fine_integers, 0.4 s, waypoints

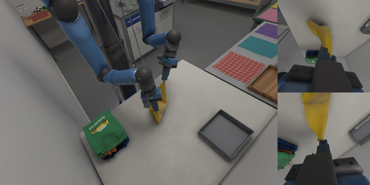R 461 -103 175, 21 4 -98, 58 80 16, 2. L 365 56 212, 16 -46 -87, 98 -1 18, 1. Base. Camera 760 -329 796, -56 28 -78, 61 77 -16
46117,-10253,17489,9223,27991,1535,205,36522,5623,21247,19302,18325,-2924,84,0,0,0

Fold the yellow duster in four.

45329,-11166,20587,12005,26154,2271,0,37678,7620,23013,19096,18556,-1372,59,9,1,0
